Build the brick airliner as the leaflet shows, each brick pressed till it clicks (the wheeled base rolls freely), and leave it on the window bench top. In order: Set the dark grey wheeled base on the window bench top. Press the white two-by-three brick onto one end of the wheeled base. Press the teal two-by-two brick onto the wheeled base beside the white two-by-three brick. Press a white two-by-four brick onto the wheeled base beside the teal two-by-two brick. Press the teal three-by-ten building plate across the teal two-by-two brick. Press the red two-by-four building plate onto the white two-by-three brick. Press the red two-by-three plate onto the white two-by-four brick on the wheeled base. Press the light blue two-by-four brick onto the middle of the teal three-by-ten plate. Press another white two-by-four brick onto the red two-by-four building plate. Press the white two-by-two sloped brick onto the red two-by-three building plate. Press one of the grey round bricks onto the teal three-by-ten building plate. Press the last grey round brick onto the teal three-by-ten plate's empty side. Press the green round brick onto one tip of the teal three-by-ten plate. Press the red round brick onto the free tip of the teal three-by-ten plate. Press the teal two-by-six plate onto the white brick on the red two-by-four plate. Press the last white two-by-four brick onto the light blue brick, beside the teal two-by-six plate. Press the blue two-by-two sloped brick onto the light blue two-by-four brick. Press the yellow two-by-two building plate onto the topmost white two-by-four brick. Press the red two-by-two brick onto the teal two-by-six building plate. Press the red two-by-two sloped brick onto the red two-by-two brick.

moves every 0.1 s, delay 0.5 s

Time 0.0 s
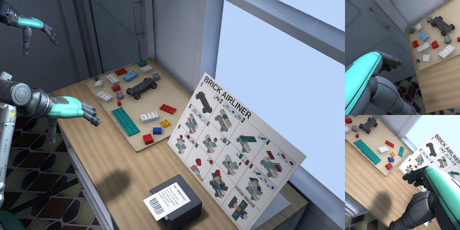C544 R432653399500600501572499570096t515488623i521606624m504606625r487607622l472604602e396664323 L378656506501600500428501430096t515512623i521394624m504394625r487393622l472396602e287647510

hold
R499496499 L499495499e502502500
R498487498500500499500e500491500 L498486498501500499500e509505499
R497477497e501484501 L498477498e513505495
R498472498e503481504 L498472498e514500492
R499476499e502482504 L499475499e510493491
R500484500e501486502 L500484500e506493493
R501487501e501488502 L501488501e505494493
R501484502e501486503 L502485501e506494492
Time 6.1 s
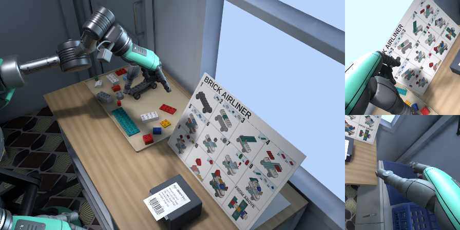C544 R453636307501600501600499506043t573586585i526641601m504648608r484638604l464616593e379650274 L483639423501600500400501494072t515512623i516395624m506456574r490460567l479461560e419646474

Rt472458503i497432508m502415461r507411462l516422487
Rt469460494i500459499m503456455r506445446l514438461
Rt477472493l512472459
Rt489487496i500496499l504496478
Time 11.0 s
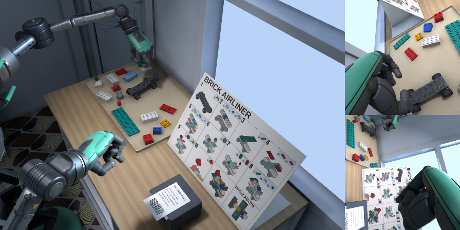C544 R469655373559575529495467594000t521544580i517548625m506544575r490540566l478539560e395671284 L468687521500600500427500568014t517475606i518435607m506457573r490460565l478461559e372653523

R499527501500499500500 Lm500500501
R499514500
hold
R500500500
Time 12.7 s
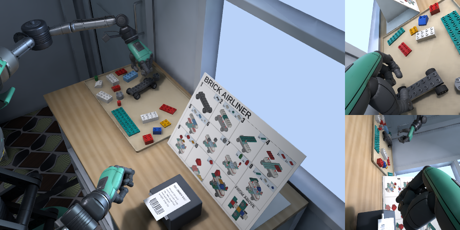C544 R470687378559571539481465592000t521544580i517548625m506544575r490540566l478539560e388683285 L467699520500600501427499568011t517472607i518434608m506456574r490460566l479461559e370655524

L499515500
L500509500
L500503500
hold
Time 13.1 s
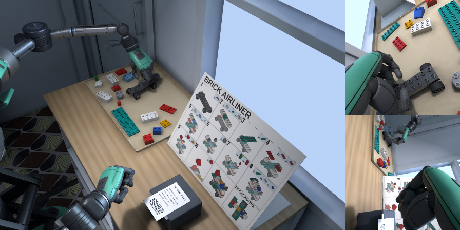C544 R470687378559571539481465592000t521544580i517548625m506544575r490540566l478539560e388683285 L467709521500600501427499568011t517472607i518434608m506456574r490460566l479461559e370658524

Li499500501
hold
Lt500498500i499501501
Lt500495500i500504501
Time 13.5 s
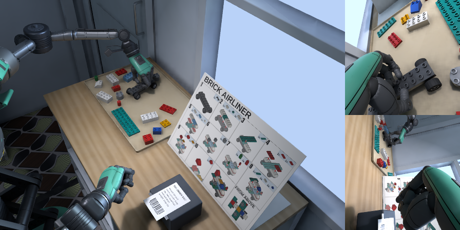C544 R470687378559571539481465592000t521544580i517548625m506544575r490540566l478539560e388683285 L467713521500600501427500568011t517472607i518435607m506456574r490460566l479461559e370659524

hold
Lt500499500i500505500
Lt501498498i501503498r500500499
Lt501494496i501506496m500500497r500500497l500500498
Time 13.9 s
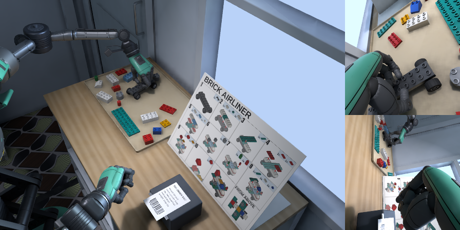C544 R470687378559571539481465592000t521544580i517548625m506544575r490540566l478539560e388683285 L467713520500600501427500568011t517471607i517435607m506456574r490460566l479461559e370659524

Lt501490495i502509495l501500497
Lm500500497r500500497
Lm500500497r500500497l501499497
Lm500500497r500500497
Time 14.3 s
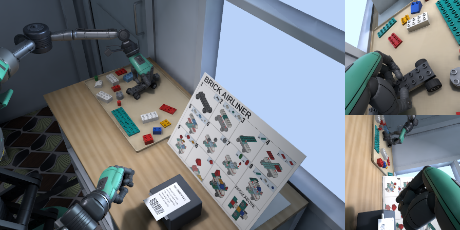C544 R470687378559571539481465592000t521544580i517548625m506544575r490540566l478539560e388683285 L467713520500600501427500568009t517470607i518436608m506456574r490460566l479461559e370659524

Lm500500497r500500497l500500498
Lm500500497r500500497l500500498
L500499501
L500490501m500500497r500499497l500499498
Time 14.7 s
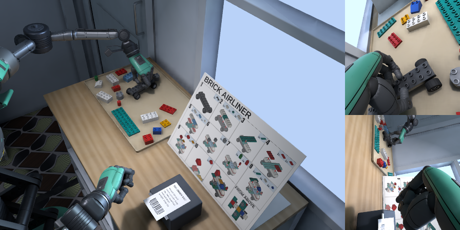C544 R470687378559571539481465592000t521544580i517548625m506544575r490540566l478539560e388683285 L467713520500600501427500568009t518470606i518436607m506456571r490460562l479461556e370659524

L500479499
L500474485500503499500m500500497l500499498
L500477467500507500500
L501484451500510500500m500499498r499499499l500499499
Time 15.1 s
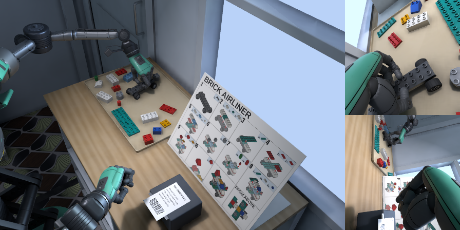C544 R470687378559571539481465592000t521544580i517548625m506544575r490540566l478539560e388683285 L467713521500600501427499568009t518470606i518436607m506456567r490460559l479460554e370659524

L501493442500512500500e507496498
Re499496498 L500498439499512500500
L500499439499512501500r500498499
L500500438500513500500
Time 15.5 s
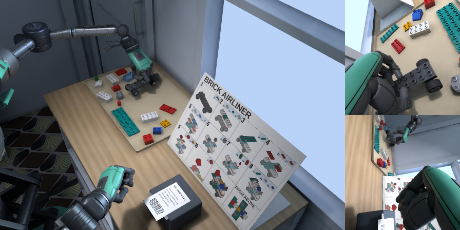C544 R470687378559571539481465592000t521544580i517548625m506544575r490540566l478539560e388683285 L467706517500600501429500570008t518469606i518437607m506456564r490459557l478459552e369658524

L500501438500513500500
L500500439500513500500
L500499439499512500500
L500499439499512500500
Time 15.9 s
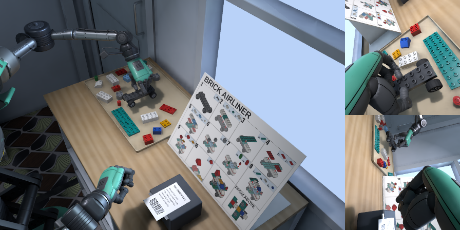C544 R470687378559571539481465592000t521544580i517548625m506544575r490540566l478539560e388682284 L467703490500600501444500583008t518469606i518437608m506455563r490458556l478458551e374656523

L500499439500513500500
L500500439500513500500e531500478
L501502439500512500500e531499475
L501504440500512500500e532502471
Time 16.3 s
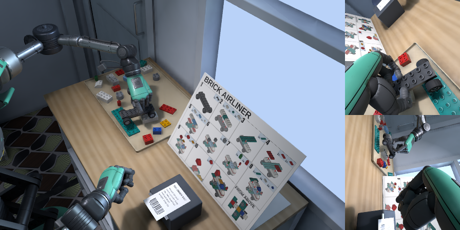C544 R470687378559571539481465592000t521544580i517548625m506544575r490540566l478539560e388682284 L468703463500600501460499592008t518469607i518437608m506455563r490457556l478458551e384658518

L500508442500512500500e530505469
L500516453499510499500e523508473
L500522466499507499500
L500523482
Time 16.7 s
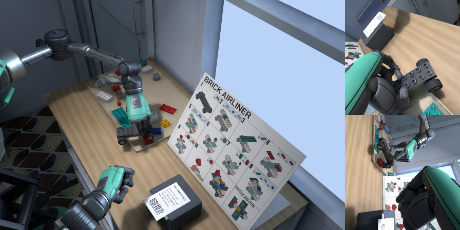C544 R470687378559571539481465592000t521544580i517548625m506544575r490540566l478539560e388682284 L468703438500600501477499597008t518469607i518437608m506455563r490457556l478458551e397658509

L500519494500501500500
L500512500
hold
hold
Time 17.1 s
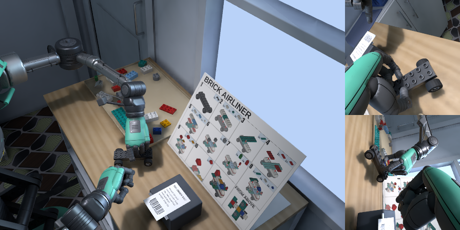C544 R471687378559571539481465592000t521544580i517548625m506544575r490540566l478539560e388682284 L468710417500600501492499600008t518469607i518437608m506455563r490457556l478458551e407661497

hold
L499501501500500500500t500492496i501507497
Lt500497499i500503499
L500500500t500501500i500499500
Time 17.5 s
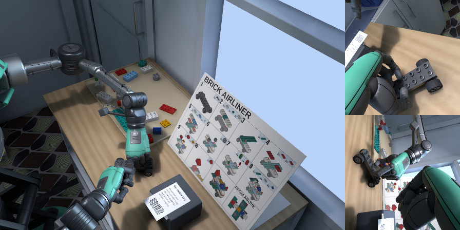C544 R470687378559571539481465592000t521544580i517548625m506544575r490540566l478539560e388682284 L468714416500600501493499600009t518470606i518437607m506455563r490457556l478458551e408664496

L500498501
L500490506500498500500t500502500i500498500
L500483514500494500500t500504500i500496500m500500502r500501501l500501501
L500486531500486500500t499507501i499494500m500501503r500502502l500501502
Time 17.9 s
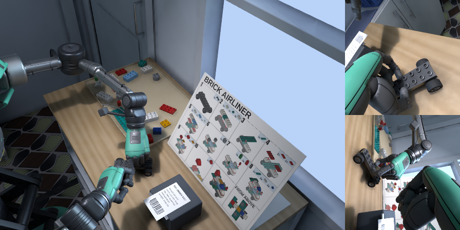C544 R470688378559571539481465592000t521544580i517548625m506544575r490540566l478539560e388682284 L468714416501600501493499600009t518470606i518437607m506455563r490457556l478458551e408664496

L500493548500479500500t499508501i499492500m500501507r500501504l501502503e471491534
L500498560500474500500m500501507r500501503l501501505e463491538
L500499564500472500500t499503499m500500506r500501506l501501503e459492536
L500500565500472500500i500499501m500500505l500500502e458494531
